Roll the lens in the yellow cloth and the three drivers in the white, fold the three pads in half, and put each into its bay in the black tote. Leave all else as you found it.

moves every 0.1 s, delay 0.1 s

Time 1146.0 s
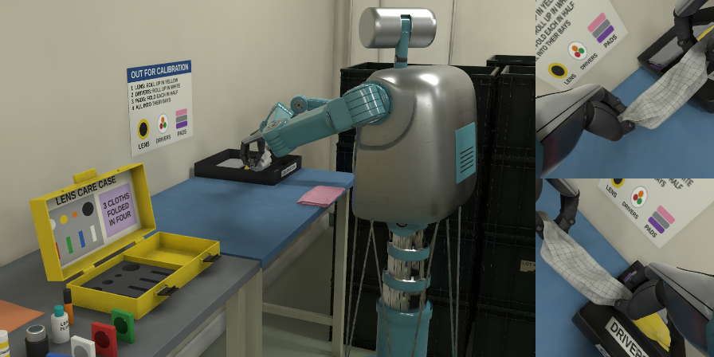C515 R502630834494600494402495519000t517541623i522557625m505556624e599587820 L489630791498600508593505464001t517459623i521442625m504444624e512589704

B501498499
B501498499
hold
B501499499
hold
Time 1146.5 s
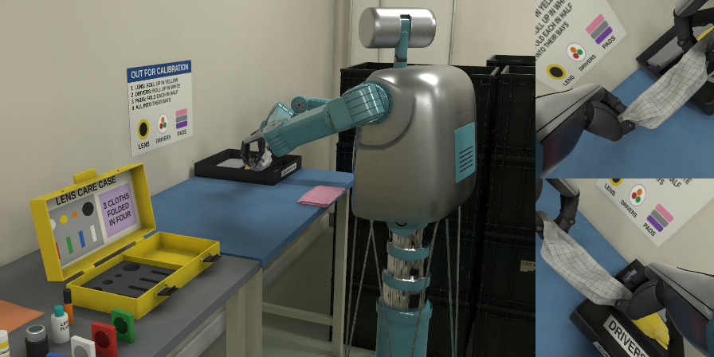C515 R502630836494600494402495519000t517541623i522557625m505556624e600587821 L489630792498600508593505464001t517459623i521442625m504444624e512589705

hold
hold
hold
B500499500
hold
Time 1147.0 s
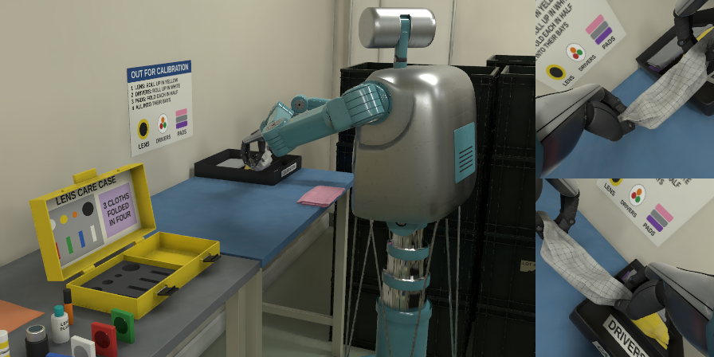C515 R503630836494600494402495519000t517541623i522557625m505556624e600587822 L489630792498600508593505464001t517459623i521442625m504444624e512589706

B501499499
B502498498
hold
B501498499
B502498499
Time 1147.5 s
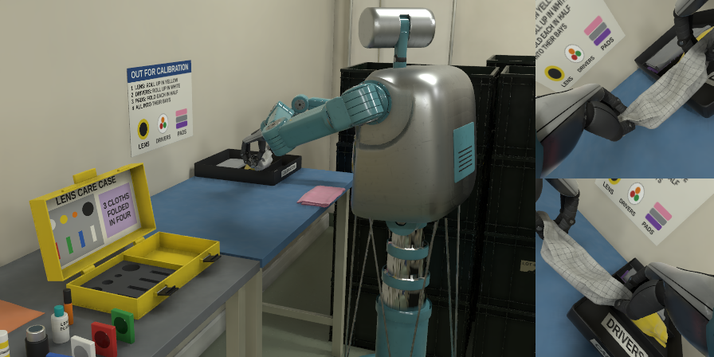C515 R503630837494600494402495520000t517541623i522557625m505556624e601587823 L489630794498600508593505463001t517459623i521442625m504444624e512589707

B502498498
B502497498
B502497498
B502497498
B502496497
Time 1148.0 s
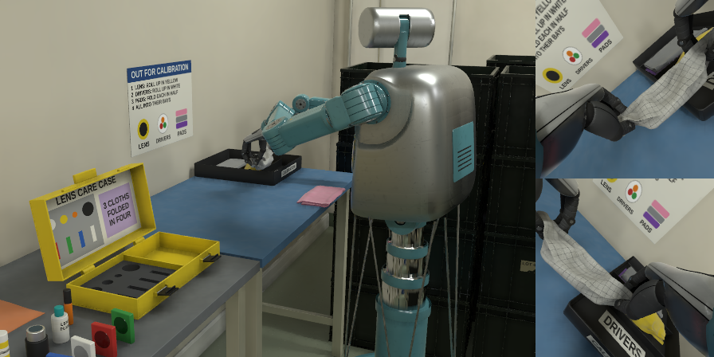C515 R504630840494600494402495520000t517541623i522557625m505556624e601587825 L490630797498600508593505463001t517459623i521442625m504444624e512589709

B503496497
B503496498
B503496498
B502496497
B503496497
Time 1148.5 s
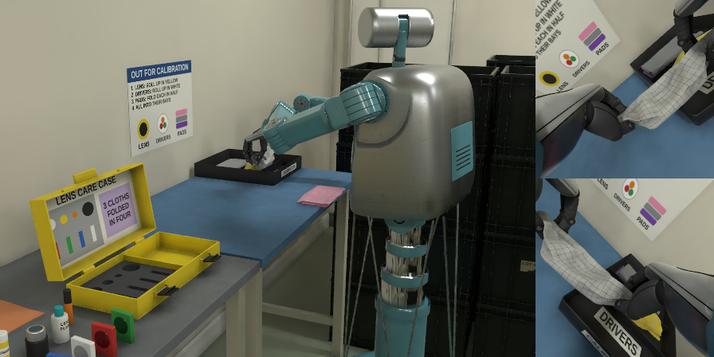C515 R505630844494600495402495521000t517541623i522557625m505556624e602587827 L491630800498600508592505462001t517459623i521442625m504444624e512589713

B503496497
B503496497
B503496497
B503496497
B503496497
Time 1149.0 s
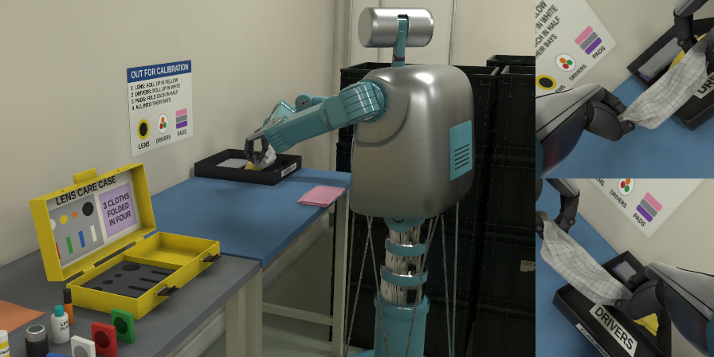C515 R507630848494600495403495523000t517541623i522557625m505556624e604587830 L492630805498600508592505461001t517459623i521442625m504444624e512589717

B503495497
B503495497
B503496497
B503496497
B503496497
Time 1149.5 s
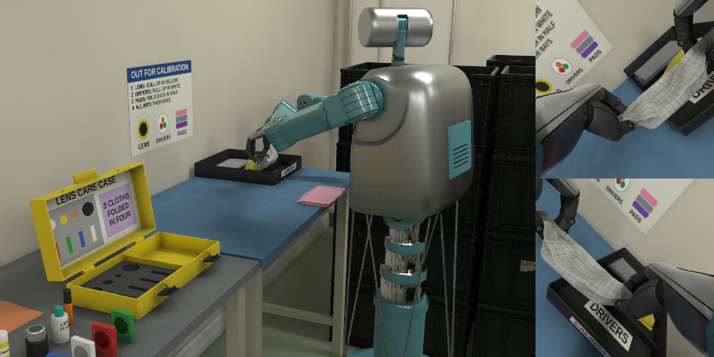C515 R509630852494600495403495524000t517541623i522557625m505556624e605587833 L493630809498600508591505459001t517459623i521442625m504444624e513589721

B502496498
B502497498
B503497498
B503497497
B502497498
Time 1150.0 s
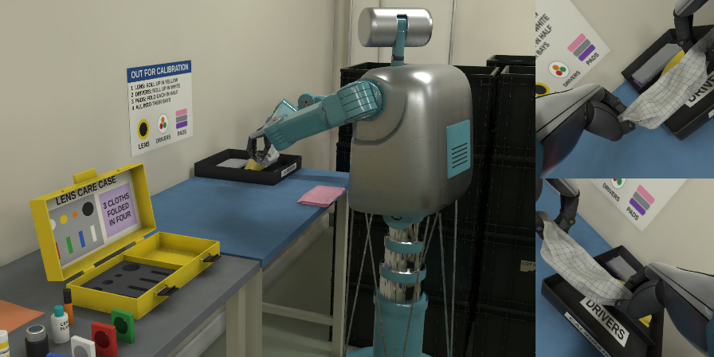C515 R510630855493600495403495525000t517541623i522557625m505556624e607587836 L494630812498600508591505459001t517459623i521442625m504444624e513589724

B502497498
B502497498
B501497498
B501498499
B501498499
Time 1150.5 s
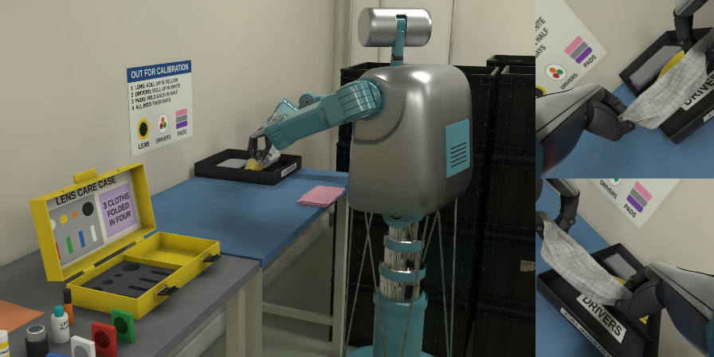C515 R511630858493600495403495525000t517541623i522557625m505556624e608587838 L495630815498600508591505458001t517459623i521442625m504444624e513589727

B501499499
B501499499
hold
hold
B501499500
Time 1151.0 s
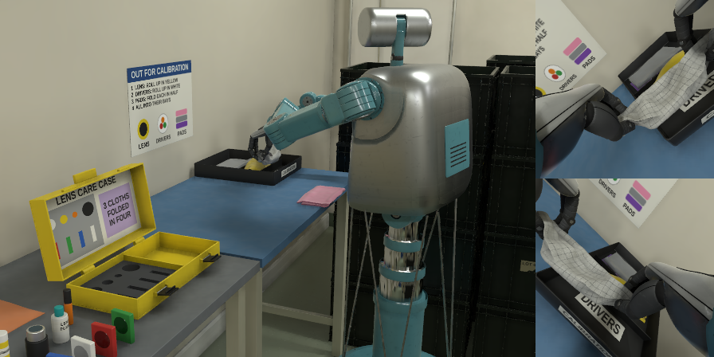C515 R512630859493600495403495526000t517541623i522557625m505556624e608587839 L495630816498600508590505458001t517459623i521442625m504444624e513589728

hold
hold
B500500499
B500499499
B501498499
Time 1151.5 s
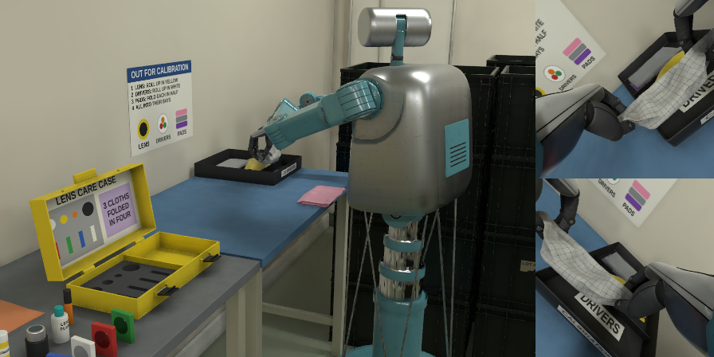C515 R512630859493600495404495526000t517541623i522557625m505556624e608587839 L496630817499600508590505457001t517459623i521442625m504444624e513589729

B502498498
B502498498
B502498498
B502497498
B502497498
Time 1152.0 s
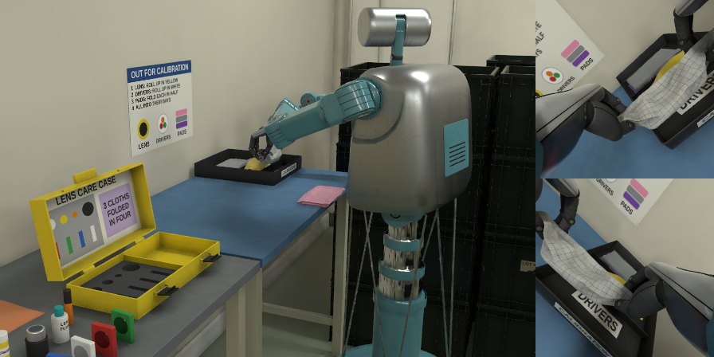C515 R513630862493600495404495526000t517541623i522557625m505556624e609587840 L496630819499600508590505457001t517459623i521442625m504444624e513589731

B502496498
B502496498
B503496498
B503496497
B503496497
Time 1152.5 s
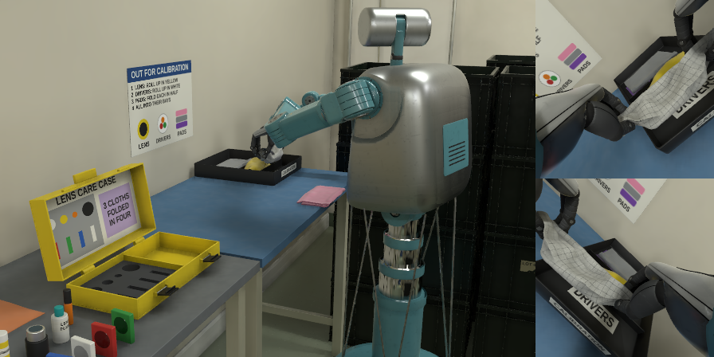C515 R515630865493600495404495527000t517541623i522557625m505556624e610587843 L497630823499600508590505456001t517459623i521442625m504444624e513589734

B503496497
B503496497
B503496497
B503496497
B503496497
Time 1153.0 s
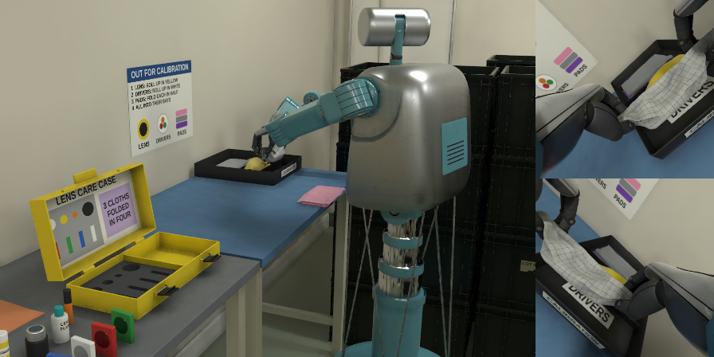C515 R516630869493600495404495528000t517541623i522557625m505556624e612587846 L499630827499600508589505455001t517459623i521442625m504444624e514589738

B503496497
B503496497
B502496497
B502496498
B502496498
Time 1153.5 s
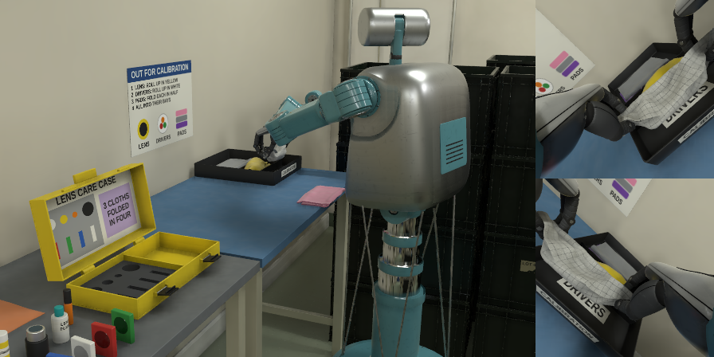C515 R518630873493600495405495529000t517541623i522557625m505556624e614587848 L500630831499600508589505454001t517459623i521442625m504444624e514589742

B503497498
B502497498
B502497498
hold
B501498499
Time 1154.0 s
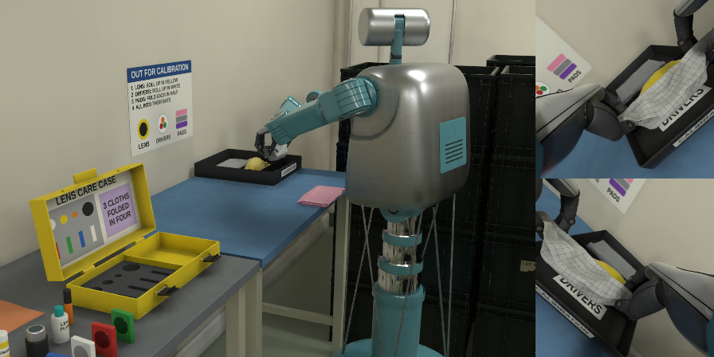C515 R520630876493600495405495530000t517541623i522557625m505556624e615587851 L501630834499600508588505453001t517459623i521442625m504444624e515589745

B501498498
hold
B501499499
hold
hold
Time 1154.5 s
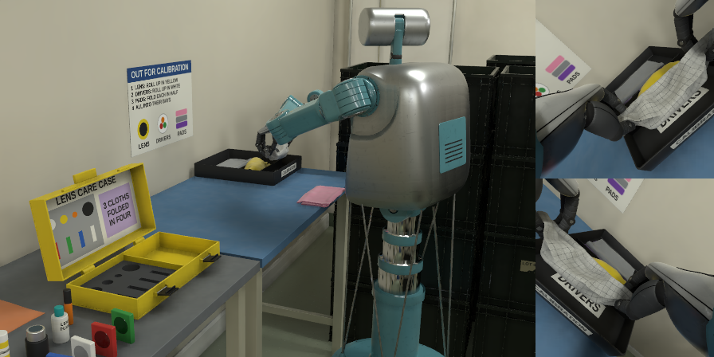C515 R520630877493600495405495531000t517541623i522557625m505556624e616587852 L502630835499600508588505453001t517459623i521442625m504444624e515589747

hold
hold
hold
hold
R500502501 L500502501
R500503502500500499500 L501504502500500499500
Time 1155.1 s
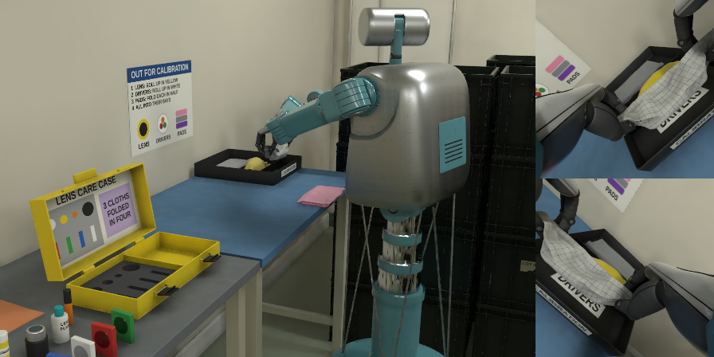C515 R520630877493600495405495531000t517541623i522557625m505556624e616587852 L502630835499600508588505453001t517459623i521442625m504444624e515589747

R501505503 L501505503
R501506503499500499500 L501505503500500499500e501496503
R501507504499500499500 L501507503499500499500e501494504
R500507504500500499500 L501507504499500498500e502495505
R500508504500500498500 L501508504e502497504
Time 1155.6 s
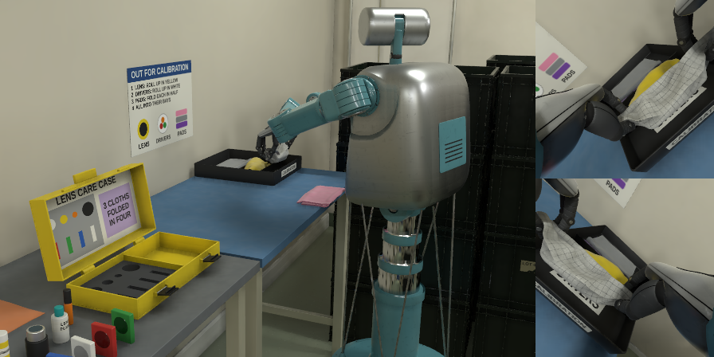C515 R521634879495600494405497531001t517541623i522557625m505556624e614587851 L502634837501600507588502453001t517459623i521442625m504444624e516588748

R501508503499500498500 L500507503500500499500e502497503
R501507502t501523489 L500508502500500499500e502497503
R500508502500500499500 L500508502499500498500e502497503
R500508502500499498500 L500508501e501497503
R499507501 L500507501500499499500e500497502
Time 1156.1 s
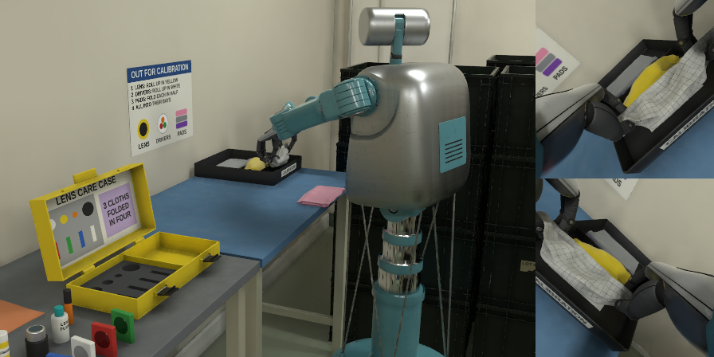C515 R521638880498600493405500530000t517541623i522557625m505556624e612588850 L503638838504600506588499453001t517459623i521442625m504444624e517587750

R500507501499500499500 L500506500500499499500e501497502
R500508501499500498500 L500507500499500498500e501498502
R500507501 L499508501e501498502
R499507500500500499500 L500508501500500498500e501499502
R500507501499500499500 L500507500e501499502
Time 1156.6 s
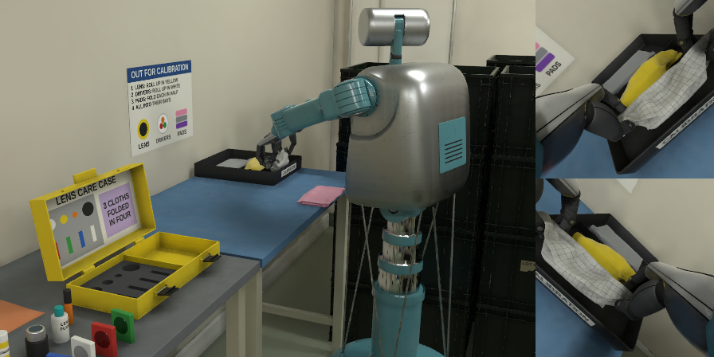C515 R521643881501600492405503530001t517541623i522557625m505556624e609588848 L502643839506600505589497454001t517459623i521442625m504444624e518585751

R500507501499500499500 L500507500500500499500e502498502
R499506500500500499500 L500507500499500499500
R500506500500500499500 L500506500
R500506501500500499500 L499506500500500499500
R500506500 L499505500500500499500
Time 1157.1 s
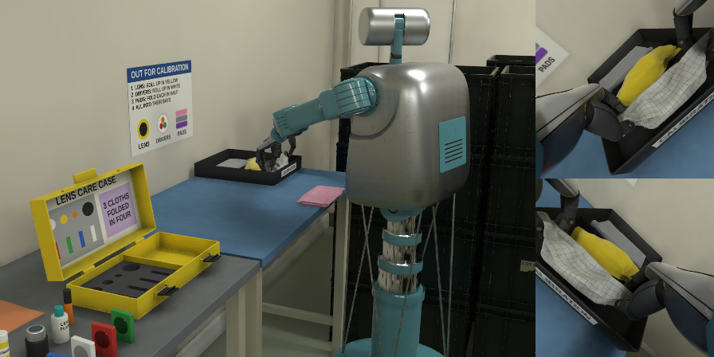C515 R521646881503600491405505530001t517541623i522557625m505556624e606588846 L503647839508600504588495454001t517459623i521442625m504444624e519585753

R500506500500500499500 L500506500
R500506500 L500506500
R499505500 L500506500500500499500
R499505500499500500500 L500505500
R500506500499500499500 L500505500
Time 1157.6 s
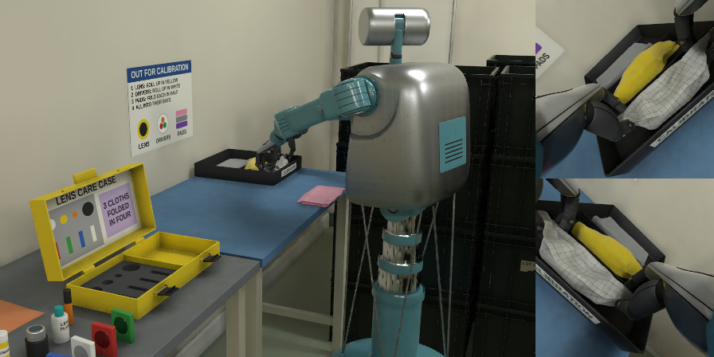C515 R521650881504600491405506530000t517541623i522557625m505556624e604589845 L502650839510599504588493454001t517459623i521442625m504444624e521586753

R500504500 L499504500
R500503500 L499503500
R500502501 L500502500
hold
hold
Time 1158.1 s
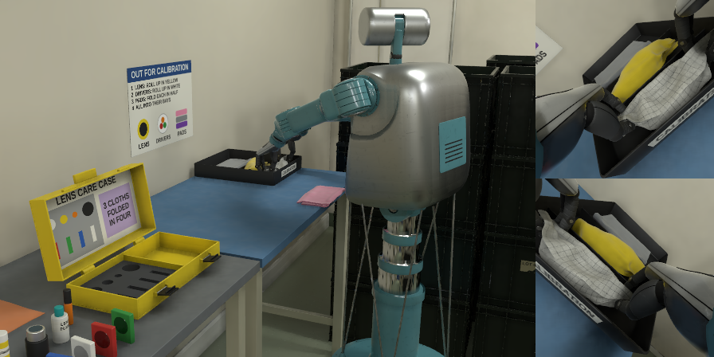C515 R521652881505599490405507530001t517541623i522557625m505556624e602589844 L502652839510599504588493454001t517459623i521442625m504444624e522587753

hold
Rt501521491i498483493m500493497 Lt501479491i499517493m501506498
Rt500511496i499490496m500497498 Lt499489496i499511496m500503499
Rt499496501i500501500m499504501 Lt498504501i500500499m500497501
Rt499492502i500504501m499506501 Lt498509501i499497500m500495501
Rt498491502i500505501m499506501 Lt498509501i500496500m500495501
Rt499492501i500504500m500503500 Lt498508501
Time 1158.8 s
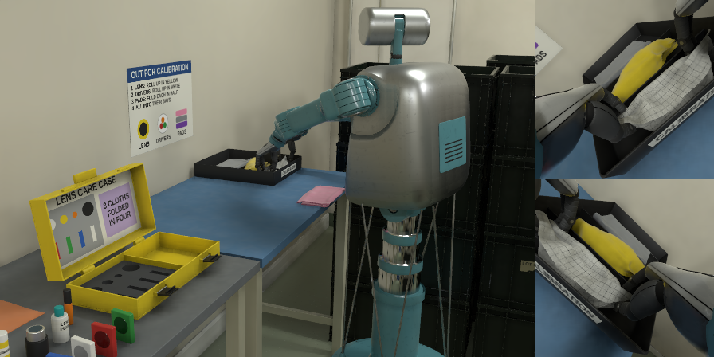C515 R521651881505599490405507530009t516536624i521560626m504560625e602589844 L502652839510599504588493454009t516465624i521440625m504440625e522587753

Rt499497500i500501500 Lt499502500m500499500
Rt500500499
Rt500498500i500503500m500504500 Lt500502500i500496500m500496500
Rt500497500 L500500499
Rm500503500 Lm500497500
Li500499500
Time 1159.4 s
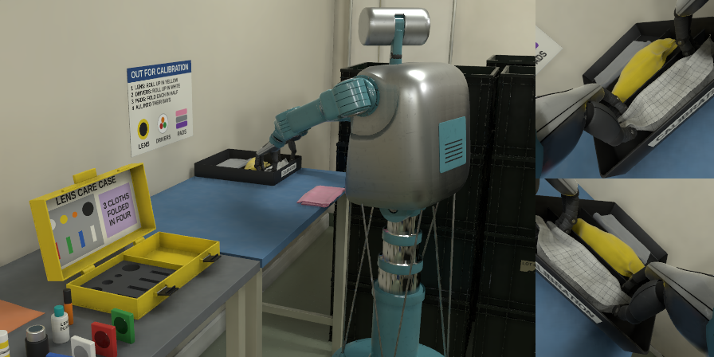C515 R521651881505599490405507530020t515530624i521564626m504565625e602589844 L502651839510599504588493454020t515470624i521435625m504436625e522587753

R500500501t500498500i500503500m500502500 L499500500t500503500i500498500m500497500
hold
Lm500496500
Lm500495500
R501500501t501499500 L499500499m500495501
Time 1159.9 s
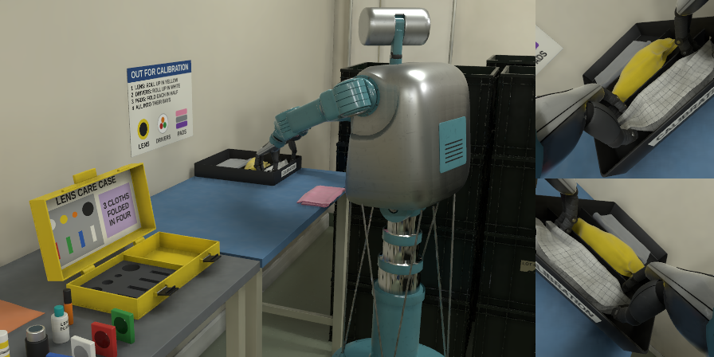C515 R521651881505599490405507530025t515527624i521567626m504567625e602589844 L502651839510599504588493454025t514474624i521433625m504435624e521587753

R501499503500501500500 L498499497m500494501
R502499504t500499500 L497499495500499500500
R502499505501502500500 L496500493
R502499506501502501500t500499500m500501500 L496500492500499500500t501501500i500499500m499495501
R503499507501502501500 L496500492500498500500
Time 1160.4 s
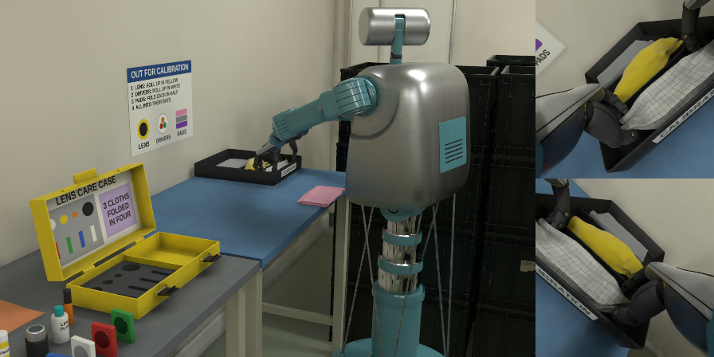C515 R522651883504600491405507532027t515526624i521567626m504567625e602588844 L502651837509599504589494454026t514474624i521433625m505433625e519588751

R503499507 L496500492
R502498506500502500500 L496499493501499501500m500496502
R501496504500502501500t500499500i500501500 L497497494t500501500
R502494503501501501500 L498495496500500501500m500497501
R502491502501500502500i500501500m500501500 L500491498500500501500i500499500m500499500
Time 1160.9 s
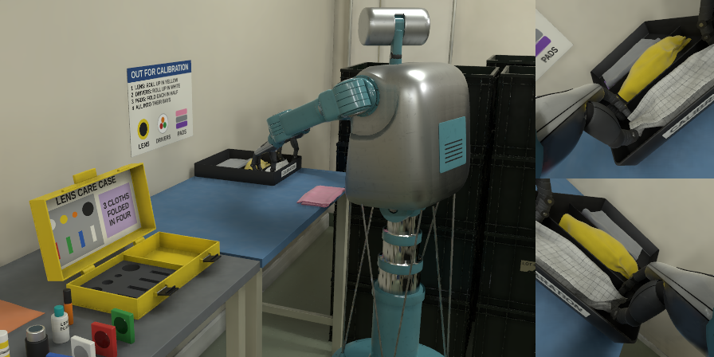C515 R523649886502600492406505535028t515525624i521568626m504568625e604588845 L500649833508600506590495456030t515475624i521432625m504428626e515589747

R502487502i500501500 L500487498501500501500m500502499
R501485501500500501500 L500485497501500501500m500503499
R501484501501500501500 L500485498m500503499
R501485501501500502500 L500485498500500501500e493491498
R501485500 L500485498
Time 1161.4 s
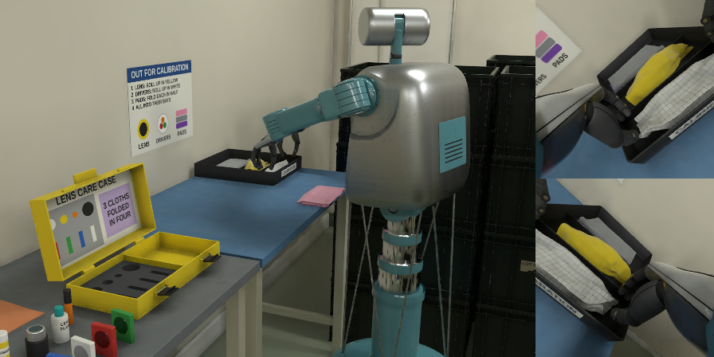C515 R523642887500600493406502535030t515525624i521569626m504569625e609588848 L500642832506600507590498456030t515475624i521431625m504430625e511587745

R499485499 L500485498499500501500
R499484499501501500500 L500484499499501502500
R499485499502502500500 L500485499
R500486498502502500500 L500486499499501501500
R499488498 L499488499499501501500
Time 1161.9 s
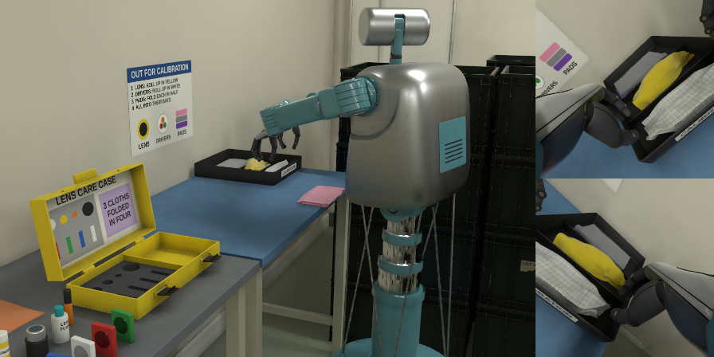C515 R523634887499600495407500537030t515525624i521569626m504569625e611586850 L500634831503600506589500455029t515475624i521431625m504431625e509583744

R499491499501501500500 L500490499499501501500
R499494499 L500494499
hold
hold
hold
B496498500
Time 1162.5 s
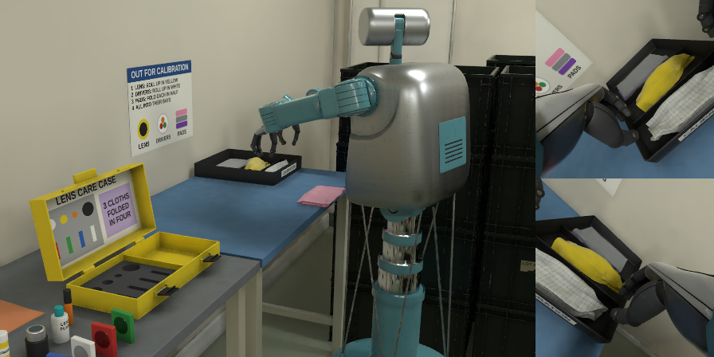C515 R523630886499600497407500538030t515525624i521569626m504569625e612585851 L499631831502600505589500454029t515475624i521431625m504431625e508581744

B484494500
B470489500
B463486499
B466486499
B477491500
